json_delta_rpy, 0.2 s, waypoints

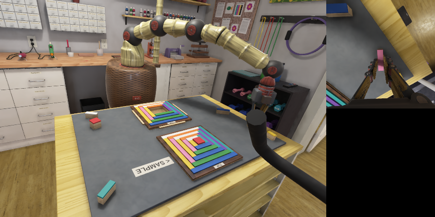R 712 500 912, 0 1 -100, 43 90 1, 18. Base. Camera 1253 -233 1322, -83 34 -44, 34 94 9

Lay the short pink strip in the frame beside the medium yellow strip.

{"arm": {"position": {"x": -1.0, "y": -0.5, "z": -0.5}, "rotation": {"roll": 0.0, "pitch": 0.1, "yaw": 0.0}, "grip": 0.10}, "base": {"forward": 0.0, "left": 0.1, "turn_left": 0.0}}
